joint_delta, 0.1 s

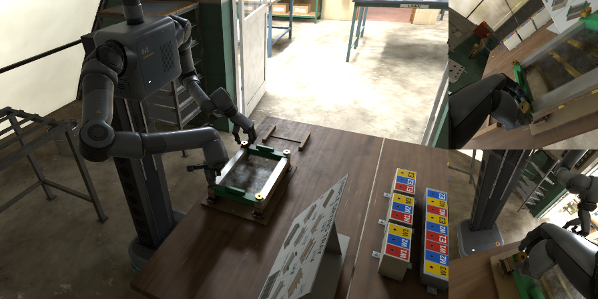R joints 36 59 -62 110 97 -68 -83, 394 -145 99, 1 -1 -100, -61 79 -1, 25, tips 17 26 124, 25 68 125, 6 67 125, -13 40 67. L joints -17 28 -41 123 -19 -70 56, 394 147 99, -2 -1 -100, -99 -14 2, 26, tips 17 -26 124, 25 -67 125, 6 -68 124, -13 -40 64. Torso joints 818. Base. Camera 917 -932 893, -41 71 -57, 88 46 -6

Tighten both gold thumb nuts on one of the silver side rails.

R544456476462511398381494t499500500i500495500m500495500r500500500 L493412494461386414609495t500495500i500502500m500498500r500500503
